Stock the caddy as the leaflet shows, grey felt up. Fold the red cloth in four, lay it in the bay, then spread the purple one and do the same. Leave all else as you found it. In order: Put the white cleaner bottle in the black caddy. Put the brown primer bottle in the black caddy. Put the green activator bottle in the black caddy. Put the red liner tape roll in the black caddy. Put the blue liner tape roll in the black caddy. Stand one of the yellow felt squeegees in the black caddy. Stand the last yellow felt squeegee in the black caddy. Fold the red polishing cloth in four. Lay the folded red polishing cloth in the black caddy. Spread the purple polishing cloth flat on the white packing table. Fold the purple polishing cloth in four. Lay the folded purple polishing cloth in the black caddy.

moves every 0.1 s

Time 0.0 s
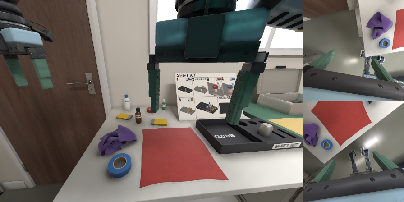C520 R515524289500600500594500467110e573504253 L416518321501600500594500467110e385489255 E519520

hold
R500501500 L500501500
Re502498500 Le498497500
Re503496500 Le497494499
Re504494500 Le496491499
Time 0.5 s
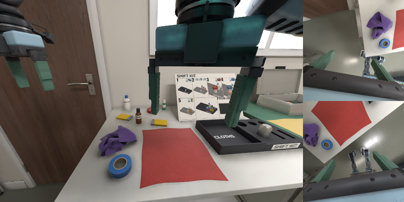C520 R515525290500600500594500467110e574505253 L416520322501600500594500467110e385490256 E519520

Re504493500 Le495490499
R500501501e505491500 L500501501e494488499
Re505491500 Le494487499
Re505490500 Le494486499
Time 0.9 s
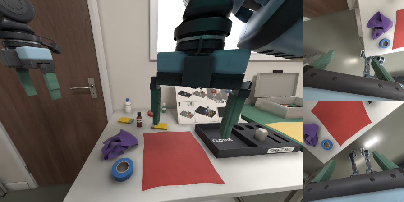C520 R516533292500600500594500467110e577509256 L417527324501600500594500467110e383492257 E519520

Re505490500 Le494486499
Re505489499 Le494486500
Re505489499 Le494486500
R501499500e504490500 Le495486500
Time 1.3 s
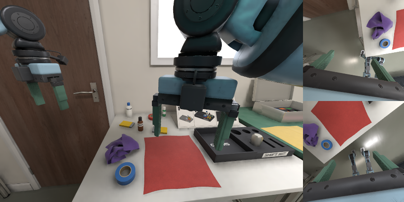C520 R517541294500600500594500467110e580512258 L418535326500600500594500467110e381494259 E519520

R500499500e503491500 L500500500e496488500
Re502492500 Le497490500
Re502494500 L500499500e498492500
R500499500 L500499500e498495500
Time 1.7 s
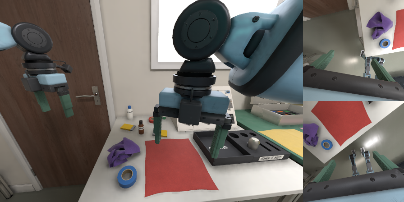C520 R517548296500600500594500467110e581516259 L418543328500600500594500467110e381497261 E519520

Le499497500
R500499500
hold
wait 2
L499499500
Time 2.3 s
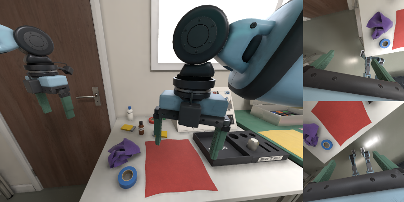C520 R518550296500600500594500467110e582517260 L418544329501600500594499467110e380497262 E519520

L497500500500499500500
L492502499501498500500
L487503498501497499500
L482505497501496499500
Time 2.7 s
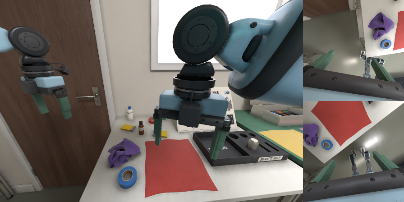C520 R518550296500600500594500467110e582517260 L415545328501600501595499469110e378499260 E519520

L479507497502494499500
L476510496502494499500
L475513496502494498500e478523490
L475516496502493498500e477527491
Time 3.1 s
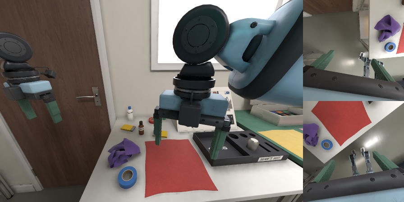C520 R518550296500600500594500467110e582517260 L407548327503600504597498476110e370506256 E519520

L477520496502493498500e478530492
L480523497502494498500e479532493
L484526498502495497500e481535497
L490527500502496497500e483538500
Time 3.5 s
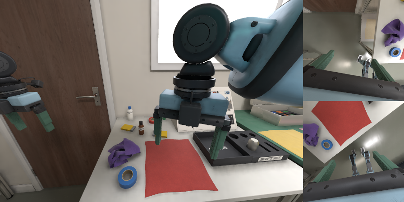C520 R518549296500600500594500467110e582517260 L397559325507599508599494487110e361520253 E519520

L497528502502497498500e487538505
L504528505502498498500e490540509
L511527508503500498500e493540512
L518525510504502498500e498539518
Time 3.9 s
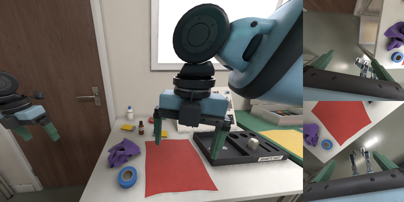C520 R518549296500600500594500467110e582516260 L398570327510599512599491489110e356537256 E519520

L524521511504503499500e502536522
L530516512505503499500e506532524
L533512513506504499500e509529525
Re500500500 L535507513507505500500e511524526
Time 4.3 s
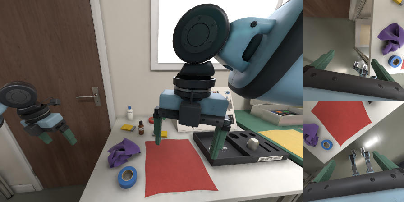C520 R518549296500600500594500467110e582517260 L410578332513598518598490483110e358552266 E519520

L536502513508505501500e513517527
L539498513509505501500e516514528
L538495511509506501500e516511526
L533494508508505501500e515506522
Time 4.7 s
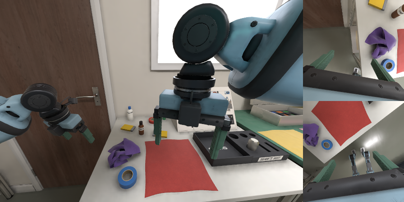C520 R518549296500600500594500467110e582517260 L424578337513595527597494476110e364558278 E519520

L530493506507504501500e513503519
L526492505507504501500e512500516
L522493504506504501500e510500513
L516494503504502500500
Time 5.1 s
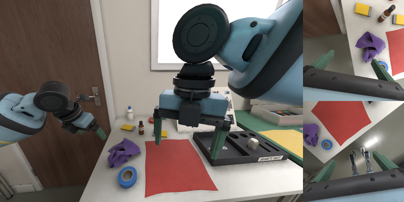C520 R518549296500600500594500467110e582517260 L438575340513592537595499468110e370559285 E519520

L511496501503501500500
L506498500502501500500
L502499500
hold
hold
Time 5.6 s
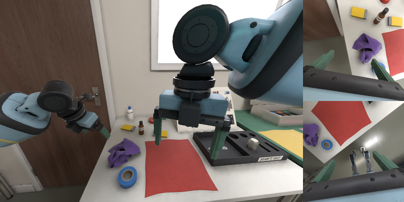C520 R518549296500600500594500467110e582517260 L441573340514591540594500467110e372559287 E519520

B501500501
B507497508
B518492520
B531488534
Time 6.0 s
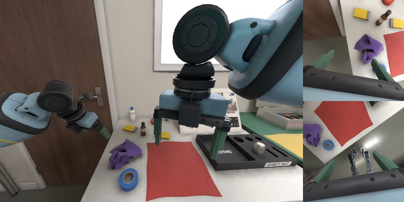C520 R518549296500600500594500467110e582517258 L441573340514590540595500467110e373559288 E519520

B543484545
B551482554
B557480560
B559479563
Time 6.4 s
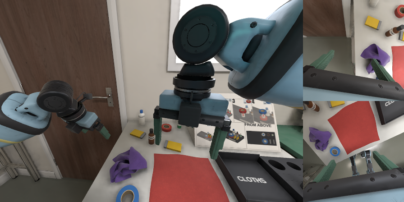C520 R518549296500600500594500467110e581517255 L441573340514591540595500467110e372559287 E519520

B558479563
B555481560
B549483553
B541485544
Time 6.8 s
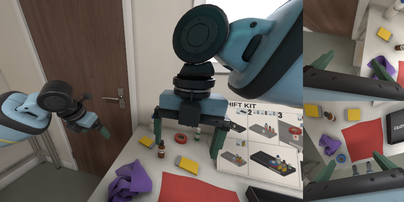C520 R518550296500600499594500467110e581517256 L441574340514591540594500467110e372559287 E519520

B530489533
B518493520
hold
hold
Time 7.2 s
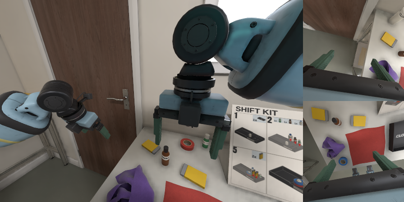C520 R518549296500600499594500467110e581517260 L441574340514591540594500467110e372559287 E519520

hold
hold
hold
hold
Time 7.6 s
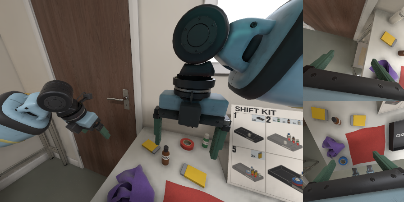C520 R518549296500600500594500467110e582517260 L441573340514591540595500467110e372559287 E519520

hold
R500505516506495499460
R501510534512489498460
R501516552518484496460
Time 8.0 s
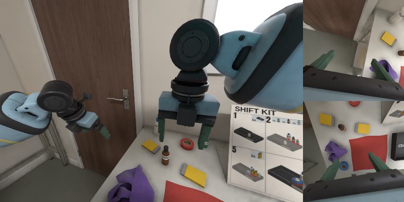C520 R518552306501599511597502477078e581518261 L441573340514591540595500467110e372559287 E519520

R501518564524481496460e498511506
R500520569527479498471e503515506
R499518571527478500500e507521506
R499518572527478501500e509528507
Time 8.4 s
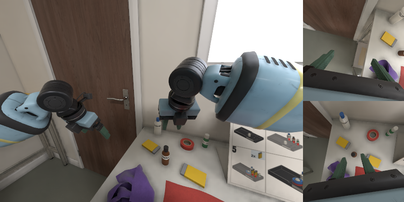C520 R518560335494588547600502509042e581525264 L441573340514591540595500467110e372559287 E519520

R498518571528478503500e510534508
R496517569527478506500e510540507
R495516567526478509500e505543507
R495515561524479510500e500544506
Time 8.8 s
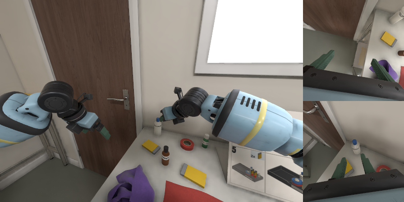C520 R516569364468564570591501541042e584542267 L441574340514591540595500467110e372560287 E519520

R495514551521482509500
R494515538513490506500
R493514526506497503500
R494509513
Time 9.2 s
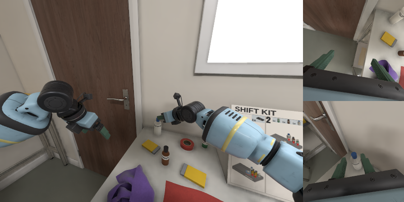C520 R513575379455550574585500552042e577554271 L441574340514591540595500467110e372559287 E519520

hold
hold
hold
R503495495
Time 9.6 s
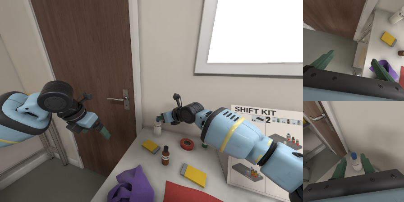C520 R514575379455550574585500552042e576555271 L441574340514591540595500467110e372559287 E519520

R505491491
R502497498
R496507507
R494508507
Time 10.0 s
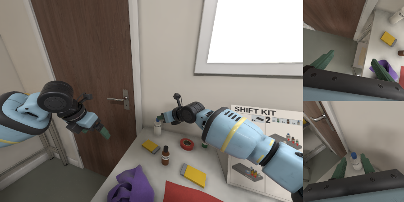C520 R514574378455550574585500552042e576554271 L441574340514591540595500467110e372559287 E519520

R498503503
hold
hold
R503494495
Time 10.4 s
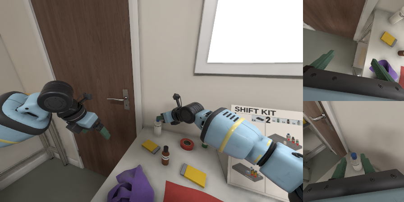C520 R513575379455550574585500552042e575555271 L441574340514591540595500467110e372559287 E519520

R505491491
R502497497
R496508507
R494508508
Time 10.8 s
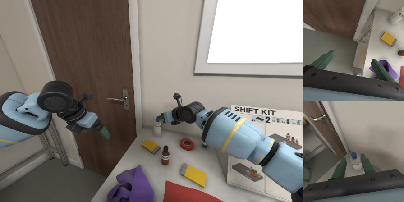C520 R513575379455550574585500552042e576555271 L441574340514591540595500467110e372559287 E519520

hold
hold
R501500499
hold
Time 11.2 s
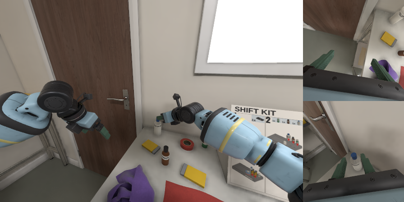C520 R513575379455550574585500552042e575555271 L441574340514591540595500467110e372559287 E519520

R500500499
R503494495
R506490492
R502497498e503495500
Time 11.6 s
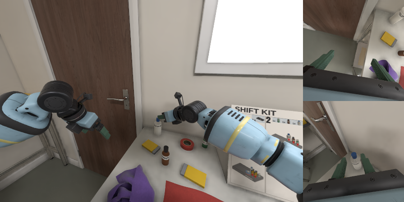C520 R515573377455550574585500552042e578554270 L441574340514591540594500467110e372559287 E519520

R496508506
R494508507
hold
hold
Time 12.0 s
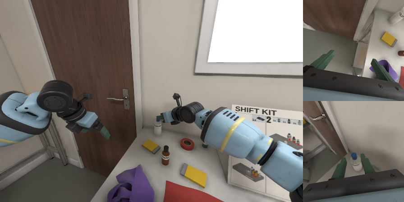C520 R513575379455550574585500552042e575554271 L441573340514591540595500467110e372559287 E519520

hold
R503495495
R505491491
R502497498
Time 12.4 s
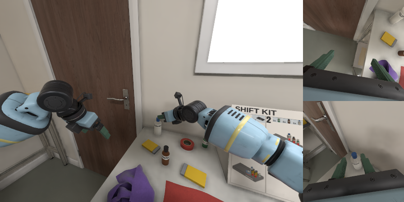C520 R515572377455550574585500552042e578553270 L441573340514591540594500467110e372559287 E519520

R497507507
R495509507
R498503503
hold
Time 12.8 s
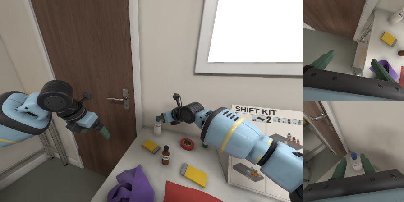C520 R513575379455550574585500552042e576554271 L441573340514591540595500467110e372559287 E519520

hold
R496507505
R493513511
R492515513
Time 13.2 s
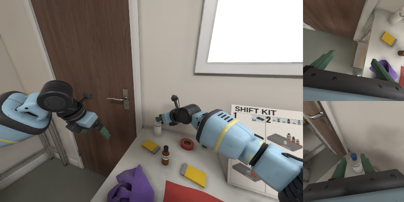C520 R512578381455550574585500552042e572556272 L441573340514591540595500467110e372559287 E519520

R493513512
R493513511
R493511510
R496506506
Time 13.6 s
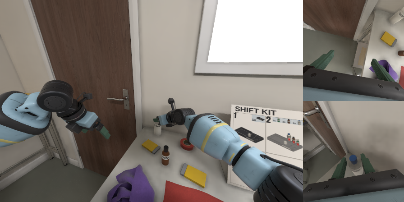C520 R508583386454550574585500552042e562559274 L441573340514591540595500467110e372559287 E519520

R499502502
hold
R500500500500500500460
R500500500500500500460
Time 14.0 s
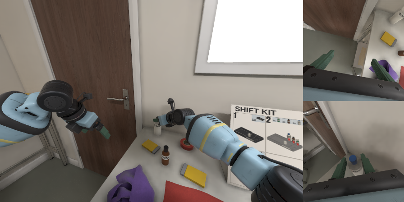C520 R509583386455550574585500552035e561559274 L441573340514591540594500467110e372559287 E519520

R500500500500500500460
R500500500500500500472
hold
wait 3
R501486498
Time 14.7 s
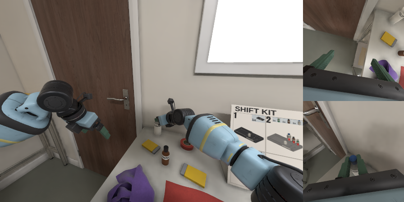C520 R509583386455550574585500552020e561559274 L441573340514591540595500467110e372559287 E519520

R504473495
R512474486500501500500e531483497
R520485477500502500500
R525492471500502500500
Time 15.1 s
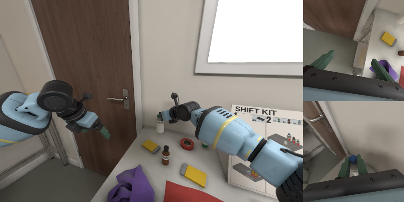C520 R512575382456550574586500551020e573553272 L441573340514591540594500467110e372559287 E519520

R528494464500502500500
R533494458500502500500
R538494453499502500500
R540494450499502500500e555497465
